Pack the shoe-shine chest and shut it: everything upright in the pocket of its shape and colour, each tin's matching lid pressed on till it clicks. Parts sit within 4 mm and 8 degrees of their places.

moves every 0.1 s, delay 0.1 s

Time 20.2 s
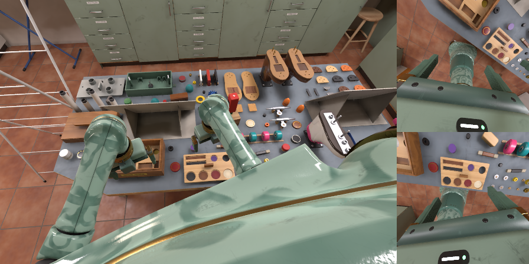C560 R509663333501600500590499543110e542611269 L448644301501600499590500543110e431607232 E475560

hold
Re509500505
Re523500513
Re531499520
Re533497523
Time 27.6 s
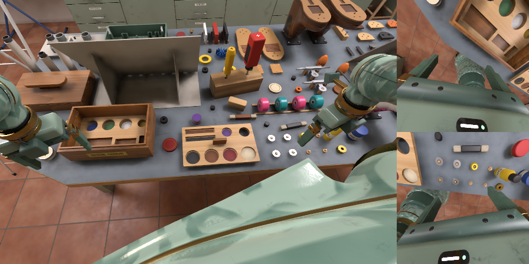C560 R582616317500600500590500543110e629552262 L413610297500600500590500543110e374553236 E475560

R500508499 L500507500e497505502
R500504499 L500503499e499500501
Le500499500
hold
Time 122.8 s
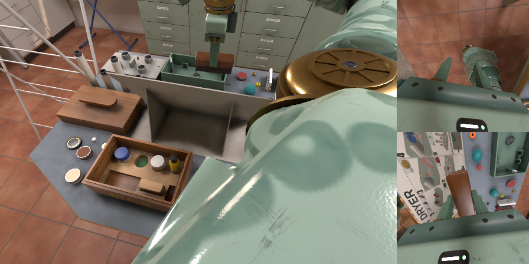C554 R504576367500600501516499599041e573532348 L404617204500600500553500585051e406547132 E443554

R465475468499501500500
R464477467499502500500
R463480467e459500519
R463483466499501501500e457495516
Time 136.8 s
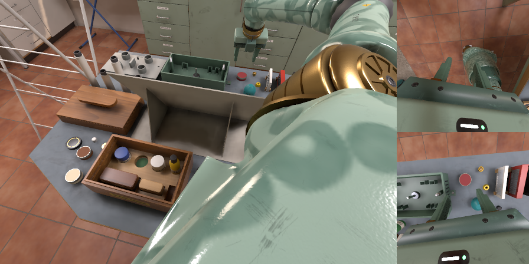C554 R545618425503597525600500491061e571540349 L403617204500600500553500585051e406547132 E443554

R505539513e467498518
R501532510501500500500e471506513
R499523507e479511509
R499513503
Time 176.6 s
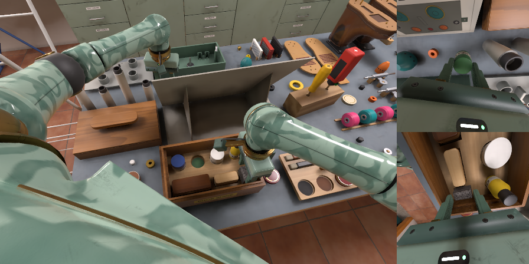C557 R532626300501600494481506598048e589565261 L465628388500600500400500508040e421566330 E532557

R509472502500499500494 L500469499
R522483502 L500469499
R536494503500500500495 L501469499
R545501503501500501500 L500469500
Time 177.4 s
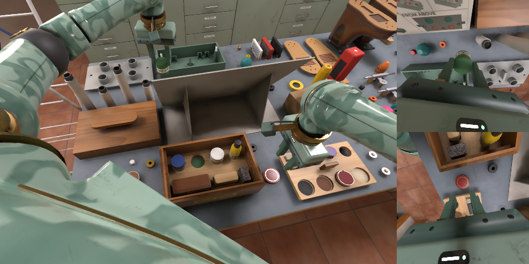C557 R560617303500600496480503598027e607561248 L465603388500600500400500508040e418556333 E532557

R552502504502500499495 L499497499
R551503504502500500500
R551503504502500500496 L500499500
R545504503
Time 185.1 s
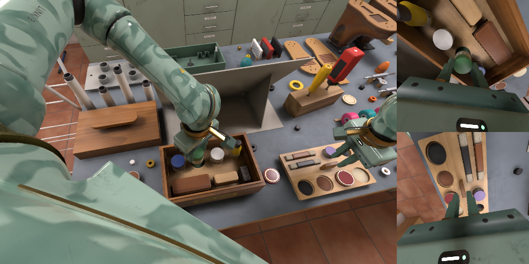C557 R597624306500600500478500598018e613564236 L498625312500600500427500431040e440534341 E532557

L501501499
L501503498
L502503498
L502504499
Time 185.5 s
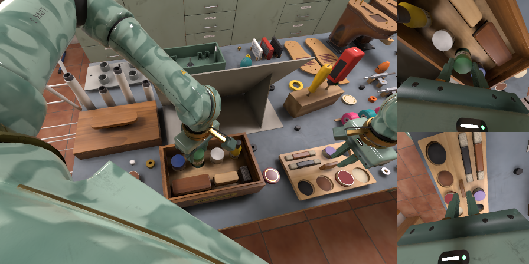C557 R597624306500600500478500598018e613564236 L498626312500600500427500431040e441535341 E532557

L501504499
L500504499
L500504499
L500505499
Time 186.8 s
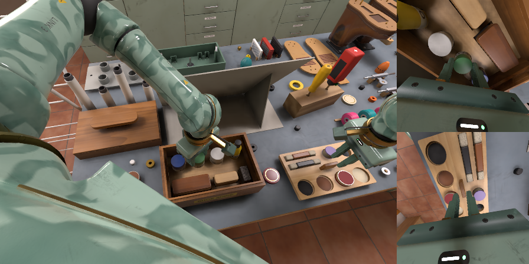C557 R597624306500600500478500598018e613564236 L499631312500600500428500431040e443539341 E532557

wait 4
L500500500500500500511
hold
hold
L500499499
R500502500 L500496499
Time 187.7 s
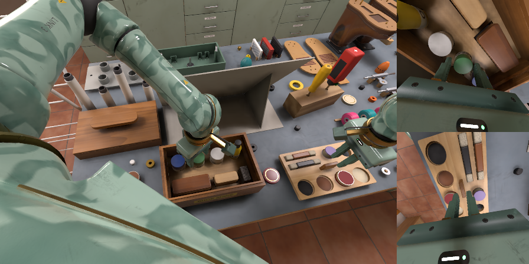C557 R597624306500600500478500598018e613564236 L499632312500600500428500431051e443539341 E532557

R500506500 L500490499
R500511499 L500480500
R500517499 L500468500
R499518499 L499460500
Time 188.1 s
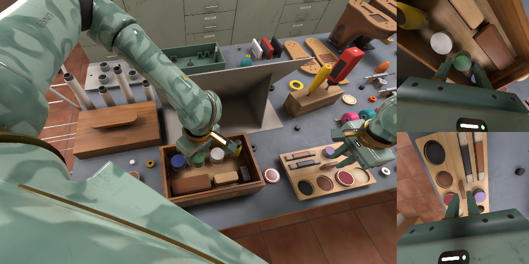C557 R597627306500600500478500598018e612566236 L499625312500600500428500430051e441533341 E532557

R499514500 L500457500
R500508500500501499500 L500456500
L500456499
L500456500
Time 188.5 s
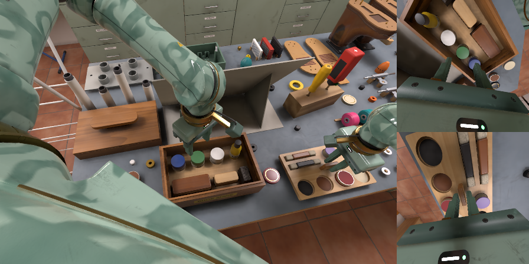C557 R597633306500600500479500598018e611568237 L498606312500600500428500430051e437520339 E532557

L500456501
L499456505500498500500
L497456511500496500500
L495459520500492500500
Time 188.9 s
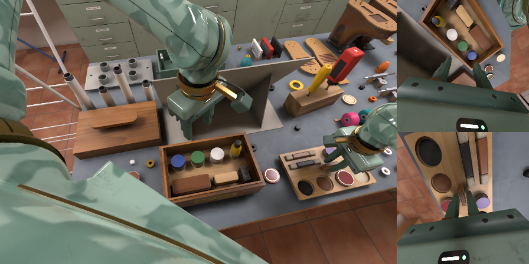C557 R597633306500600500479500598018e611568237 L498587313501600500430501429051e430508335 E532557

L493465529500488500500
L491473537500486501500
L490481543500484501500
L489487547500482501500
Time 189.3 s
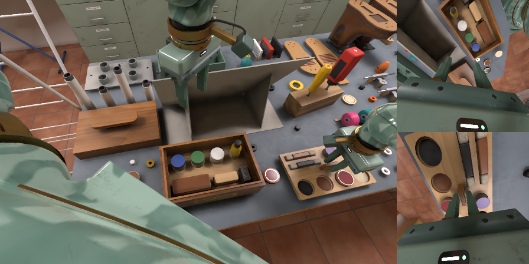C557 R597633306500600500479500598018e611568237 L494573327500600500444500417051e421504331 E532557

L489491547500481500500
L489494545501482500500
L489495543501483501500
R500500499 L491496535501486501500
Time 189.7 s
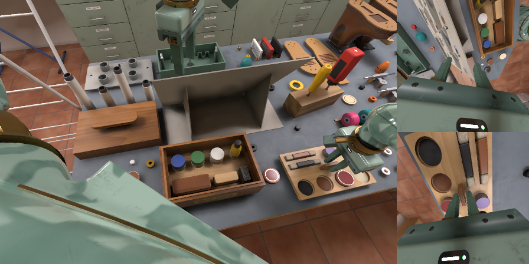C557 R597633306500600500479500598018e611568236 L489569347501600500468500405051e418506330 E532557

L494497523501491500500
L497498512501495500500
L498499504
hold
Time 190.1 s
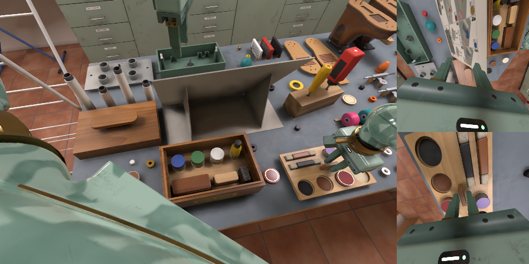C557 R597633306500600500479500598018e611568236 L487567356500600500480500402051e418506330 E532557

R500499500500500500482 L500500500
hold
hold
hold
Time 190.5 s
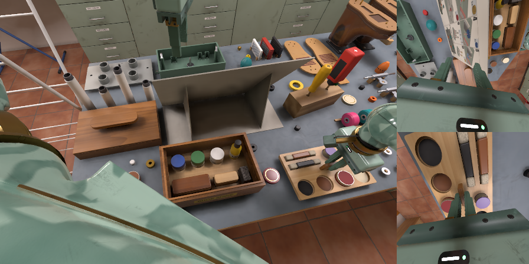C557 R597633306500600500479500598009e611568236 L487568356500600500480500402051e418506330 E532557

hold
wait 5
R500493499
R499484499
R498472500
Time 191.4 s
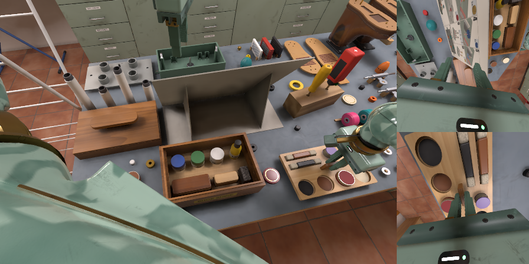C557 R596630306500600500479500598009e611567236 L487568356500600500480500402051e418506330 E532557

R495462499
R487457499
R477459499
R466467499
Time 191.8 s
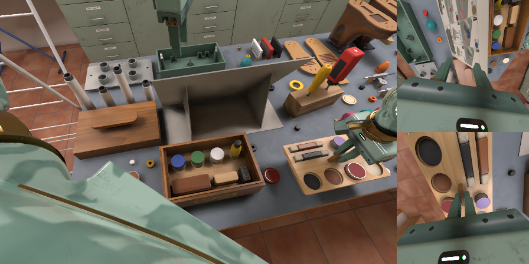C557 R591613306500600500479500598009e614558238 L487568356500600500480500402051e418506330 E532557

R457475499
R451483498500500501500
R447489498
R446492498
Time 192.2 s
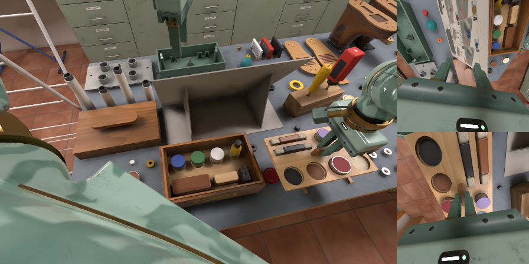C557 R571606305500600500479500598009e611554246 L487568356500600500480500402051e418506330 E532557

R446492498500500500500
R447492498
R447493497
R447492498501500501500
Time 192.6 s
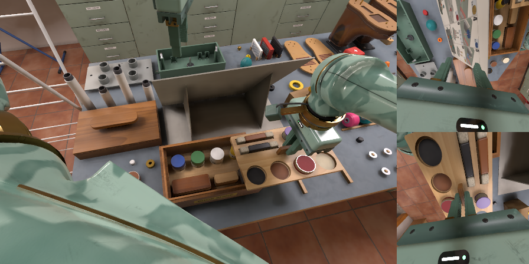C557 R547603304500600500480500598009e602550257 L487568356500600500480500402051e418506330 E532557

R447492498e471496525
R448492498e467496525
R448493498
R448493498500501500500
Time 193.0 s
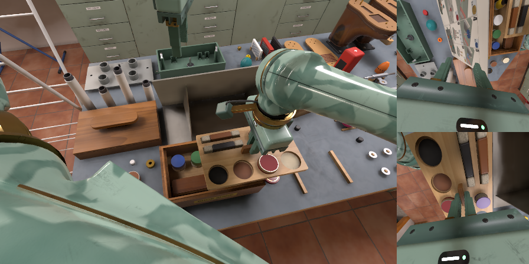C557 R524600304500600501480499598009e587548268 L487568356500600500480500402051e418506330 E532557

R451495498
R461504498
R474514499
R488519499
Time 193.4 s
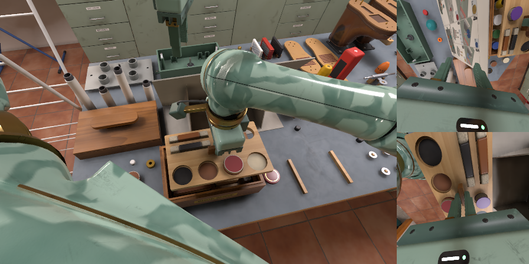C557 R508602303501600501481499598009e574548274 L487568356500600500480500402051e419506330 E532557

R496518499
R500510500
hold
hold
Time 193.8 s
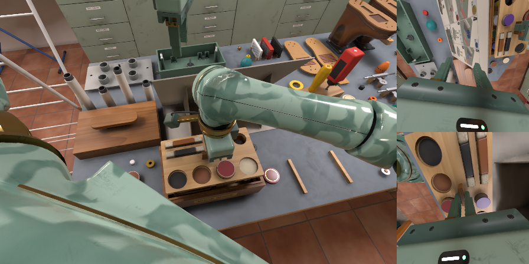C557 R506608303500600501481499598009e572552274 L487568356500600500480500402051e418506330 E532557

R500499499
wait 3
R500504500e500509498
R500509500e500512497
R500513500
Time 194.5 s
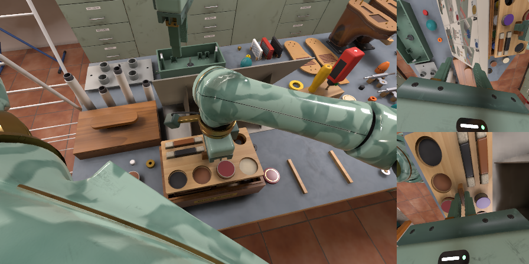C557 R506609303500600501481499598009e572554273 L487568356500600500480500402051e418506330 E532557

R500513500
R500507500
R500501500
R500499499
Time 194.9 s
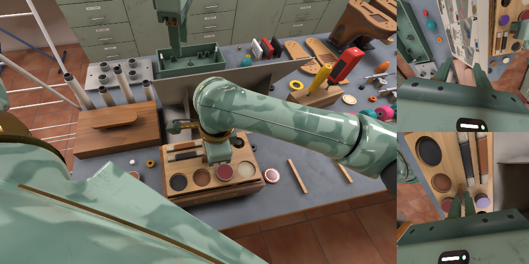C557 R506614303500600501481499598009e572557272 L487568356500600500480500402051e418506330 E532557

hold
hold
hold
R500499500
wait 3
R500500499
R500501499
R500503499
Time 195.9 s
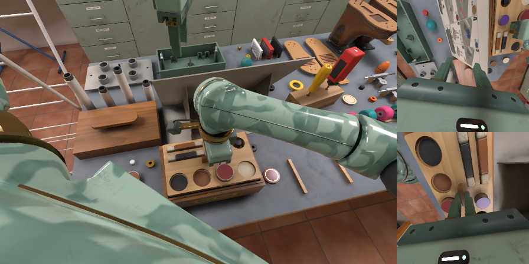C557 R506614303500600501481499598009e572557272 L487568356500600500480500402051e418506330 E532557

R500504499
R500504500
R500504500
R500504499
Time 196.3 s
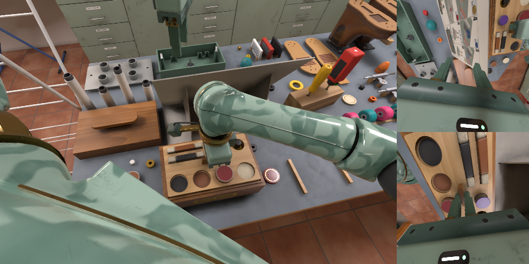C557 R506617303500600501481499598009e571559272 L487568356500600500480500402051e418506330 E532557

R500504499
R500504499
R500503500
R500502500
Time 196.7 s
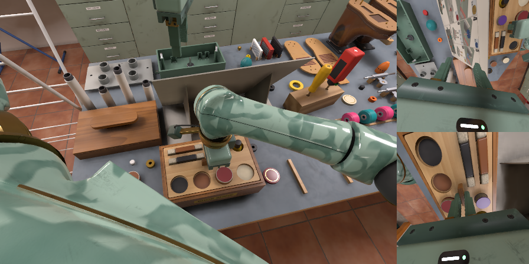C557 R506619303500600501481499598009e571560271 L487568356500600500480500402051e418506330 E532557

hold
hold
R500500499500500500510
R500500499500500500509
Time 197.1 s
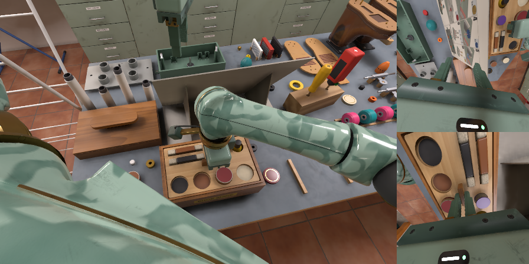C557 R507619303500600500481500598010e571561271 L487568356500600500480500402051e418506330 E532557

hold
hold
R500499500
R500494500
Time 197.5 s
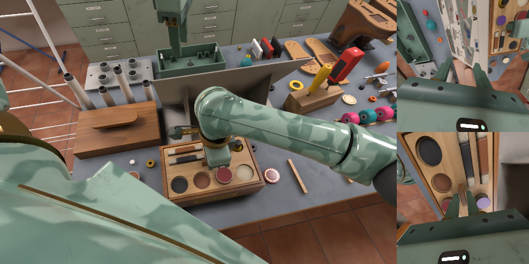C557 R507619303500600500481500598018e571561271 L487568356500600500480500402051e418506330 E532557

R500487499
R500477499
R502471499500500500505
R510478499
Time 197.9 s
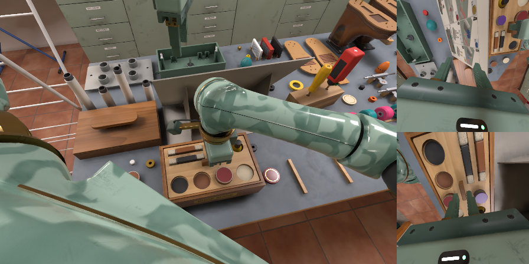C557 R507610303500600501481499598023e573554273 L487568356500600500480500402051e418506330 E532557

R520490499500500500511
R533501498500499500500
R543508498500499500511
R548511498499499500500e535513477
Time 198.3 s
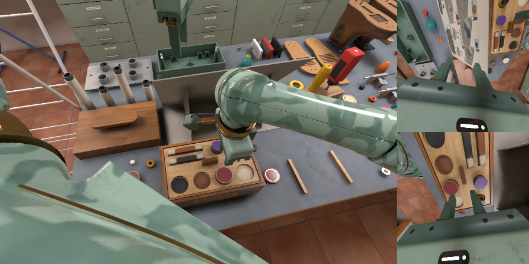C557 R520610303500600501480499598045e584554268 L487568356500600500480500402051e418506330 E532557

R549511498499498500511
R549512497
R549513497500499500509
R545519498
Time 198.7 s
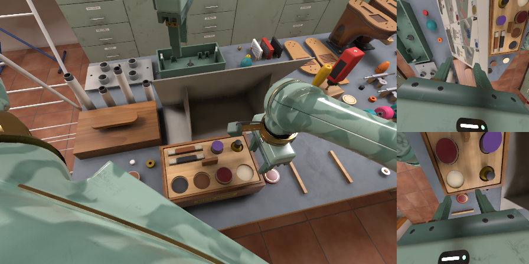C557 R542615302499600500478500597065e599559257 L487568356500600500480500402051e418506330 E532557

R537527498500499499500
R525534499
R513537499
R505531500
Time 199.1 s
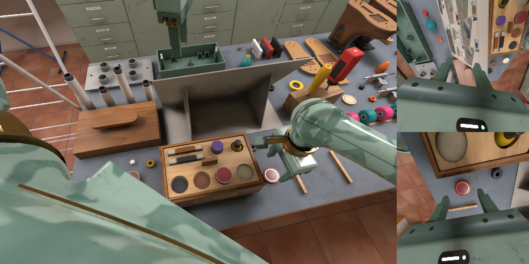C557 R554629302500600500477500597065e602567249 L487568356500600500480500402051e418506330 E532557

R501521500
R499510500
R499503500
hold
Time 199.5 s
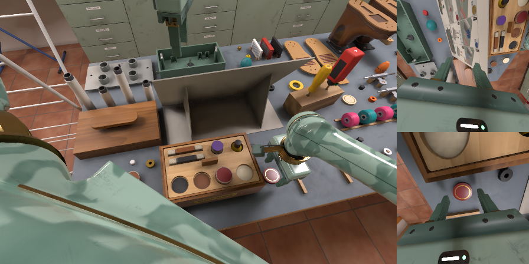C557 R554635302500600500477500597065e601571248 L487568356500600500480500402051e418506330 E532557

hold
hold
R500506499500500501500
R501513498
R501515498
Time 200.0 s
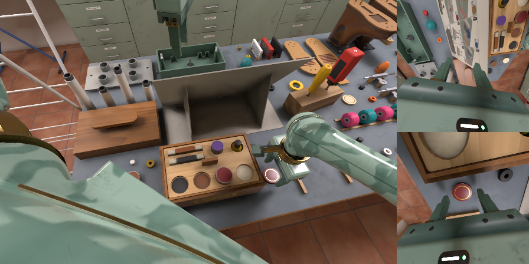C557 R554637301499600500477500597065e600572247 L487568356500600500480500402051e418506330 E532557

R500513499
R499509500
hold
hold
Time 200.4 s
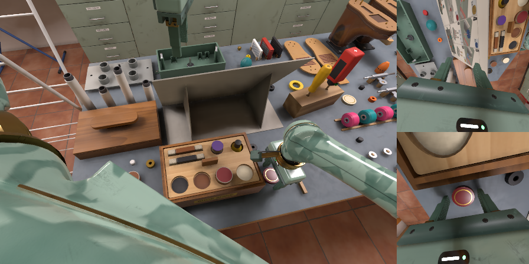C557 R554642301499600500477500597066e599575246 L487568356500600500480500402051e418506330 E532557

R500499499500499500474
hold
hold
hold
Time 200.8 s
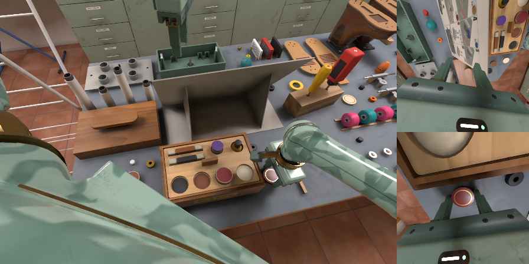C557 R554642301499600500476500597050e599574246 L487568356500600500480500402051e418506330 E532557

hold
R500500500
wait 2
R500494500
R500486500
R500474499
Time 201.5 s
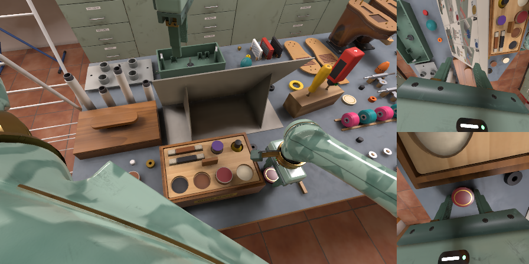C557 R554639301499600500476500597050e600573247 L487568356500600500480500402051e418506330 E532557

R498465499500501500500
R494460499
R488459498500502500500
R479461496499503500500e498479516
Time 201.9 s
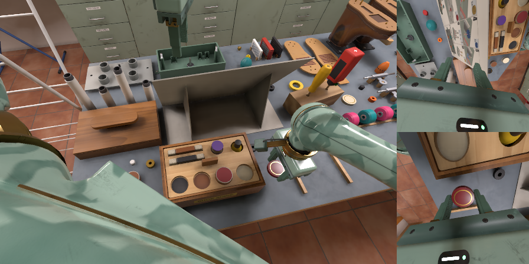C557 R551623301499600501478499598050e603563250 L487568356500600500480500402051e418506330 E532557

R471465494499504500500
R463470494500505499500
R458476493500506499500
R454480492499506500500
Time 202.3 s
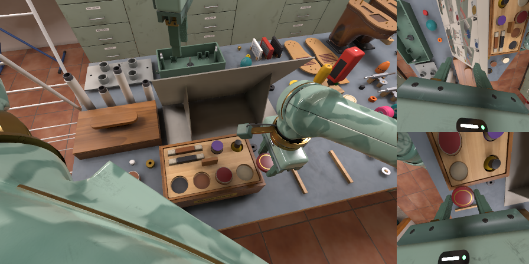C557 R536609298501600501485499599050e597554260 L487567356500600500480500402051e418506330 E532557

R453483492500507501500
R455485493500507500500
R459488493500506500500
R468500494500504500500e476501512
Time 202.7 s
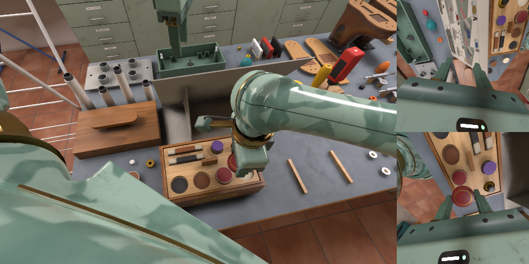C557 R517603295501600500495500600050e584546270 L487567356500600500480500402051e418506330 E532557

R479512496500503501500
R490517498
R497517499
R499511500
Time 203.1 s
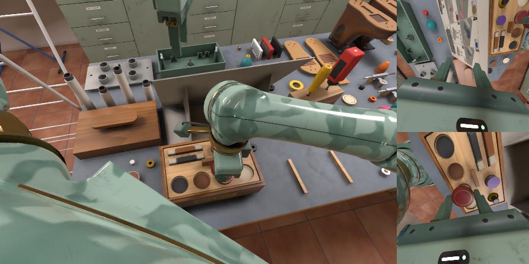C557 R511609294500600500498500600050e579552271 L487568356500600500480500402051e418506330 E532557

hold
hold
hold
R501500499
hold
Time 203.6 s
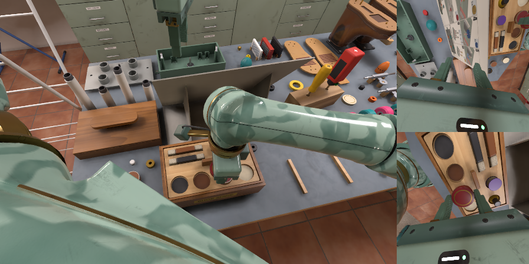C557 R511610294500600500498500600050e579553271 L487567356500600500480500402051e418506330 E532557

hold
hold
R502503500
R505507500
R508513500
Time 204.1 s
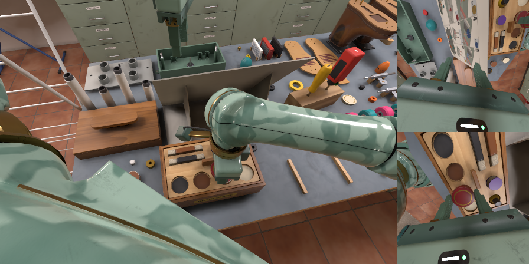C557 R512612294500600500498500600050e580554270 L487568356500600500480500402051e418506330 E532557

R509517500
R506515499
R502510499
R500505499
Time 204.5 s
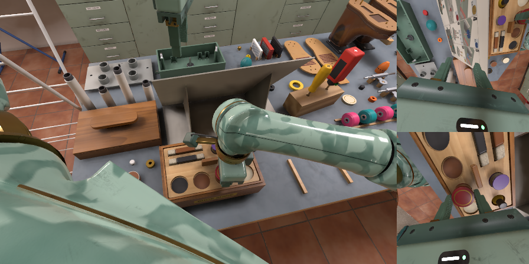C557 R515618294500600500498500600050e582559268 L487567356500600500480500402051e418506330 E532557

R500502500
hold
hold
hold
R500501499
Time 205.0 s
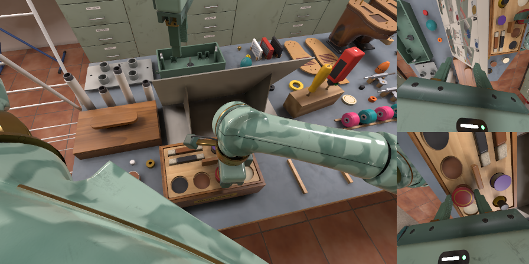C557 R515619294500600500498500600050e582559268 L487567356500600500480500402051e418506330 E532557

R500502500
R500504500
R500505499
R500505499
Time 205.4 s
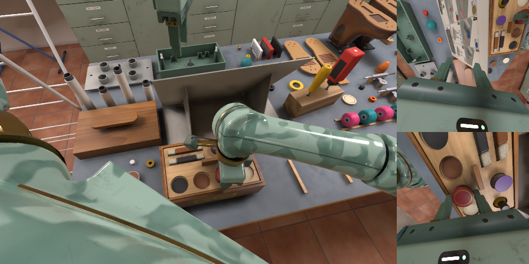C557 R515621294500600500498500600050e582560267 L487568356500600500480500402051e418506330 E532557

R500505500
R500507500
R500509500
R500510499
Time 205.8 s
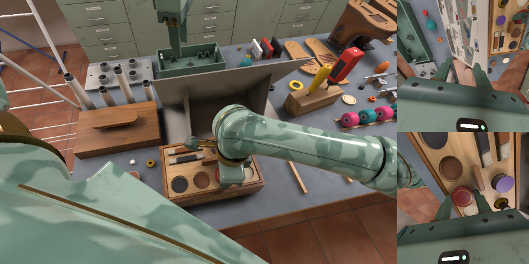C557 R515621294500600500498500600050e581561268 L487568356500600500480500402051e418506331 E532557

R500511499
hold
hold
R500504499
R500500499499500500510
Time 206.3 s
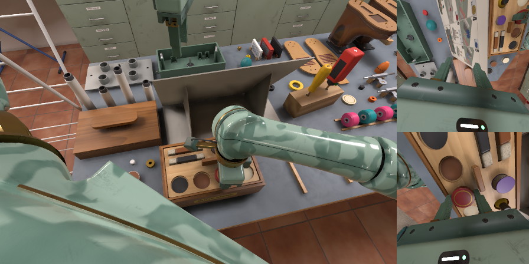C557 R515622294500600500498500600050e581561268 L487568356500600500480500402051e418506331 E532557

R500499499
hold
hold
R500498500
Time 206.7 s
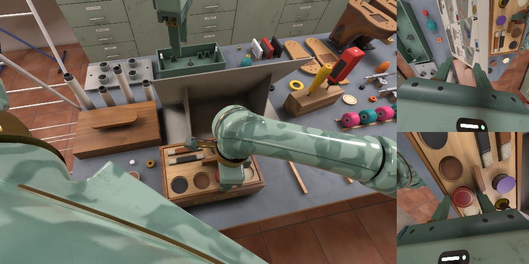C557 R515622294500600499498501600060e581561267 L487567356500600500480500402051e418506330 E532557

R500493500
R500486500
R500476499e502485504
R501468499e503479505
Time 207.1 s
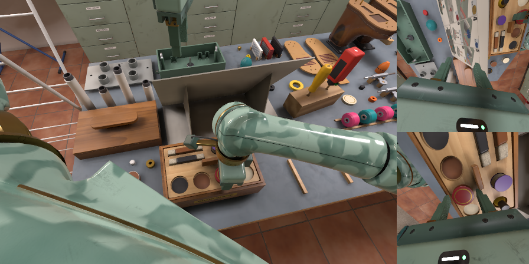C557 R515617294500600500498500600060e582557269 L487567356500600500480500402051e418506330 E532557

R506472495500502500500e508479502
R514482491500506500500e515484496
R526494484500511500500e526492487
R535503478500514500500e534498479
